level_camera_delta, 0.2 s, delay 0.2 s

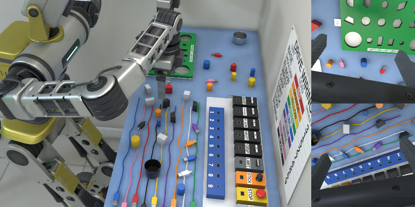R 33 734 864, 0 100 0, 27 0 96, 110. L 39 745 1212, 0 100 0, 27 0 96, 110. Base. Camera 1800, 0 69 72, 100 0 0

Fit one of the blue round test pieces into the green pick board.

R500500501500500500500 L499500501500500500500 B500500447
